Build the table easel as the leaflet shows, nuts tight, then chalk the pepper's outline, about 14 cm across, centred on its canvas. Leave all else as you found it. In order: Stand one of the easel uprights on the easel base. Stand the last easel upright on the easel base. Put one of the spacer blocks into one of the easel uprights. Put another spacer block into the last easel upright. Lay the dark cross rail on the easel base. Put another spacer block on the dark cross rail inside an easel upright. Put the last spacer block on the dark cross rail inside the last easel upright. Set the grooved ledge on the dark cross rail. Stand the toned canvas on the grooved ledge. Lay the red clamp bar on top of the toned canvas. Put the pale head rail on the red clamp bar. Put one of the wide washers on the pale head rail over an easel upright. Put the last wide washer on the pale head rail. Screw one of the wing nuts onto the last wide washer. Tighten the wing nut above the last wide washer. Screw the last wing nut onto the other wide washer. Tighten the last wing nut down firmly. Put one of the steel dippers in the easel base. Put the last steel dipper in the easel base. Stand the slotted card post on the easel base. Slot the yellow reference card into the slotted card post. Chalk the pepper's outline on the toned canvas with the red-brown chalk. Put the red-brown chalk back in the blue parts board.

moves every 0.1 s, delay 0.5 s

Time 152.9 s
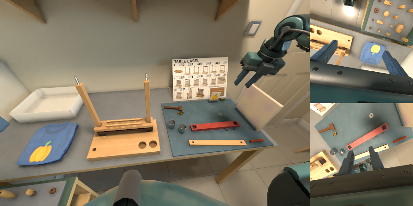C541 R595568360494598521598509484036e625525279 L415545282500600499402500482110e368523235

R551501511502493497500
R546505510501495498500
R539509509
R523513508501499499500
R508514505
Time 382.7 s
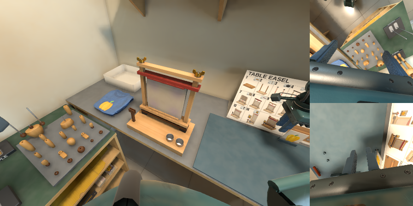C541 R642604332507600502538496592023e633542256 L415545282500600499402500482110e368523235

R526512503
R510514502
R502510501
hold
hold
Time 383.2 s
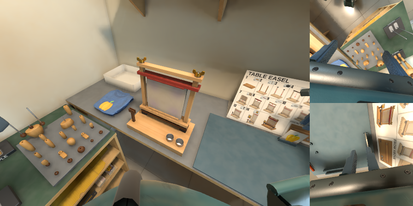C541 R667605334500600500549500587023e631540267 L415545282500600499402500482110e368523235

hold
R500507500
R500516500
R501526500
R501530500501501499500
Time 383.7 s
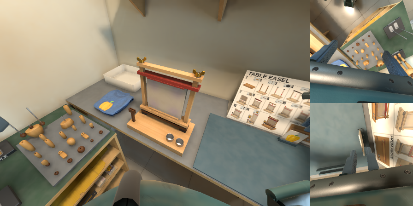C541 R671609335501600499549500587023e629540274 L415545282500600499402500482110e368523235

R500526500
R500520500
R500514500e496502510
R500511500e496502508 Le500501500
R500506500
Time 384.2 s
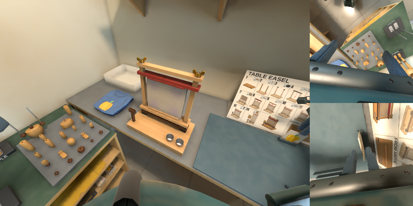C541 R671619334501600500549500587023e627542277 L415545282500600499402500482110e368523235

hold
hold
R500500500500500500497
hold
R500500500
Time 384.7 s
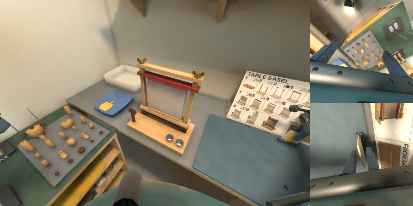C541 R671627334502600500550499587023e626544280 L415545282500600499402500482110e368523235

R500500500500500500497
hold
R500500500500500500497
hold
R500500500500500500497
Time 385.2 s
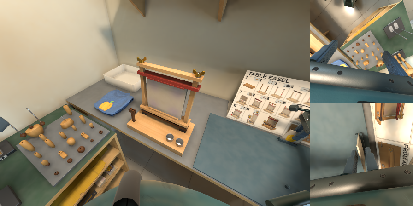C541 R671626334502600500550499587020e626544280 L415545282500600499402500482110e368523235

hold
R500500500500500500497
hold
R500500500500500500497
hold
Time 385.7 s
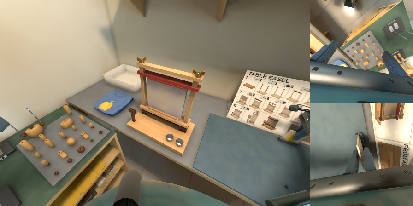C541 R671626334502600500550499587011e626544280 L415545282500600499402500482110e368523235

hold
hold
hold
hold
hold
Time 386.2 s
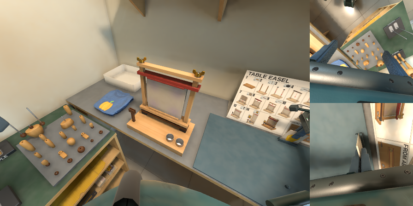C541 R671626334502600500550499587002e626544280 L415545282500600499402500482110e368523235

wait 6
R500492500
R499483500
R493472499
R483467497
R468471494
R456480493
R450485493
R448488492
R447489492
